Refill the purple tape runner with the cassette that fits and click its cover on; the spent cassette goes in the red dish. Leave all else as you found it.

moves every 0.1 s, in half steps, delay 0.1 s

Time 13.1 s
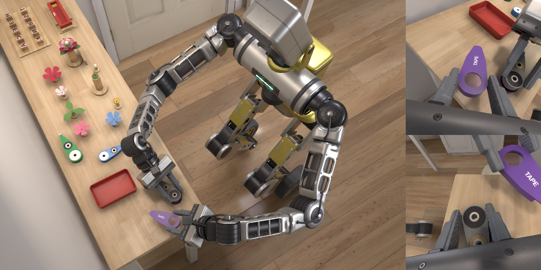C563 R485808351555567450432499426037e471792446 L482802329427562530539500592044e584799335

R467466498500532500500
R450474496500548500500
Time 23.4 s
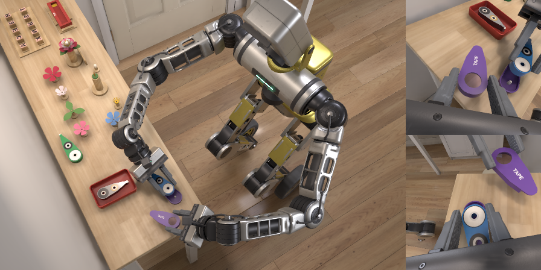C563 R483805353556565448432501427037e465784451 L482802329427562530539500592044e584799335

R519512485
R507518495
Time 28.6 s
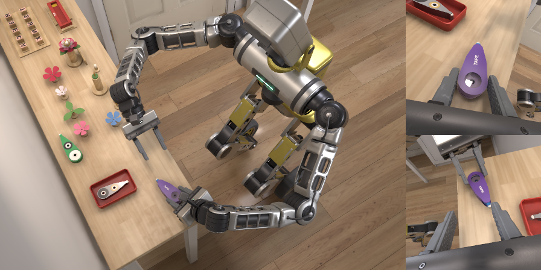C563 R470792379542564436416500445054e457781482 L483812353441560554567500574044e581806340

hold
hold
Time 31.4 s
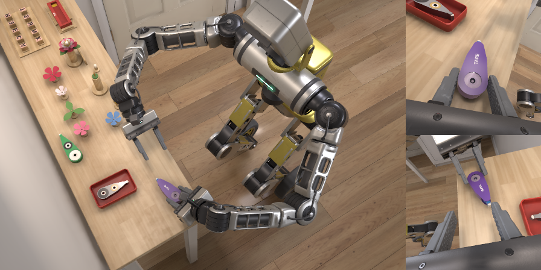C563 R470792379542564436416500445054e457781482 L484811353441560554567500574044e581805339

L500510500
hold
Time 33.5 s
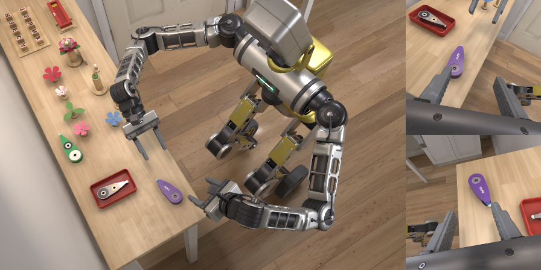C563 R470792379542564436416500445054e457781482 L503787349441560553567500574065e591798332

hold
hold
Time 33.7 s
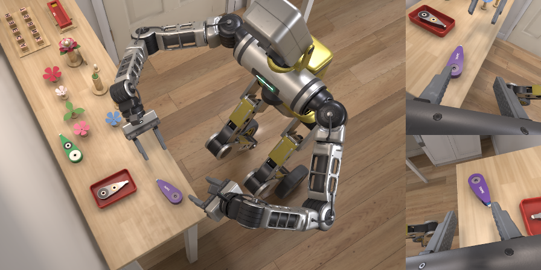C563 R470792379542564436416500445054e457781482 L503787350441560553567500574065e591798332

hold
hold
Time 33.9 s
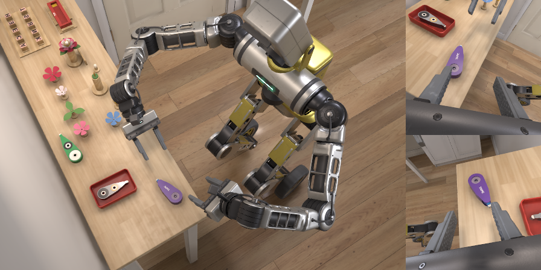C563 R470792379542564436416500445054e457781482 L503787349441560554567500574065e591798332

hold
hold
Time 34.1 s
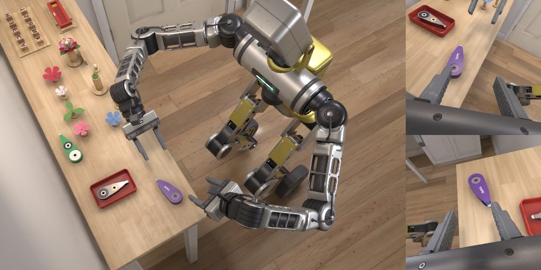C563 R470792379542564436416500445054e457781482 L503787349441560554567500574065e591798332

hold
hold
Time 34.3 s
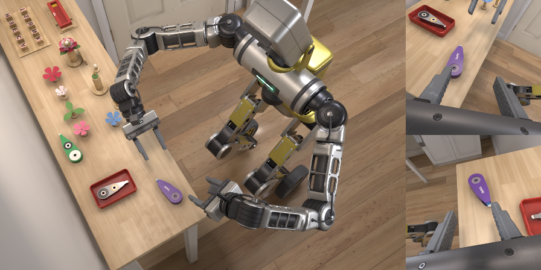C563 R470792379542564436416500445054e457781482 L503787349441560554567500574065e591798332

done
